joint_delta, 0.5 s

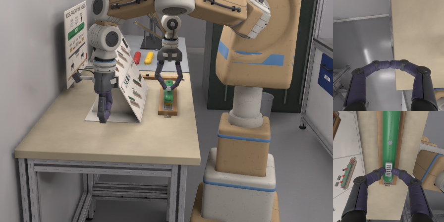R joints 104 -6 -107 103 -70 9 8, 298 -29 82, 0 0 -100, -98 -18 0, 11, tips 0 -14 146, 0 14 146. L joints 121 55 -133 95 -70 15 -137, 386 449 106, 0 0 -100, 12 -99 0, 0, tips 0 10 127, 0 -4 126. Torso joints 530. Base. Camera 25 1506 548, 17 -92 -34, -98 -19 4

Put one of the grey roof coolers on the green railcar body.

R490497492495505490497489t500506498i500491497 Lt500482487i500524478 B500500500
